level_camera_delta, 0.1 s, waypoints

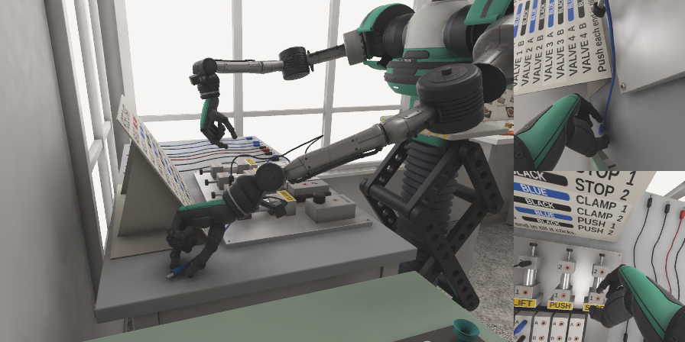R -84 238 1020, 72 67 -17, -66 74 10, 14, tips 15 26 124, 15 67 126, 6 44 75, -10 40 66, -21 39 60. L -129 353 534, -40 74 -55, 81 0 -59, 15, tips 14 -26 124, 15 -67 125, 6 -43 74, -10 -40 66, -22 -39 59. Base. Camera 365, 0 31 95, 100 0 0

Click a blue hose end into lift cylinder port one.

R500500500499500501501t500500500i500500500m500500500r500499499l501500499 L501506500500500500493t501495500i500504500m500500500r500500500l500500500 B500500500
